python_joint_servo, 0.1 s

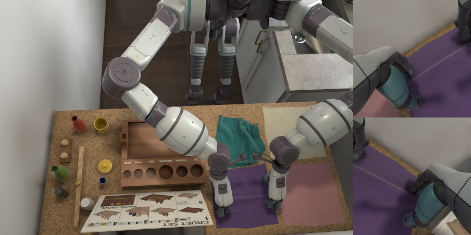R joints -53 146 64 97 57 -52 76, 834 -77 21, 1 1 -100, 100 8 1, 64, tips 21 16 153, 30 100 155, 6 100 155. L joints 132 35 -123 101 57 -55 87, 816 121 20, 0 0 -100, -100 -8 0, 63, tips 21 -17 154, 30 -99 154, 6 -100 155. Torso joints 438. Base. Camera 992 -303 1214, -40 4 -91, 3 100 3
right.servo_j([-0.923, 2.551, 1.117, 1.697, 0.990, -0.914, 1.331])
right.gripper.move(0.064)
right.move_thumb(0.021, 0.016, 0.153)
right.move_index(0.030, 0.100, 0.155)
right.move_middle(0.006, 0.100, 0.155)
left.servo_j([2.305, 0.616, -2.140, 1.764, 0.987, -0.966, 1.510])
left.gripper.move(0.063)
left.move_thumb(0.021, -0.017, 0.154)
left.move_index(0.030, -0.099, 0.154)
left.move_middle(0.006, -0.100, 0.155)
torso.move(0.438)
base.move(0.000, 0.000, 0.000)

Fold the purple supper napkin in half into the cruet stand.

right.servo_j([-0.929, 2.553, 1.116, 1.691, 0.990, -0.911, 1.332])
right.gripper.move(0.051)
right.move_thumb(0.021, 0.024, 0.153)
right.move_index(0.030, 0.092, 0.155)
right.move_middle(0.006, 0.092, 0.155)
left.servo_j([2.300, 0.614, -2.141, 1.757, 0.995, -0.960, 1.503])
left.gripper.move(0.051)
left.move_thumb(0.022, -0.024, 0.153)
left.move_index(0.030, -0.093, 0.155)
left.move_middle(0.006, -0.093, 0.155)
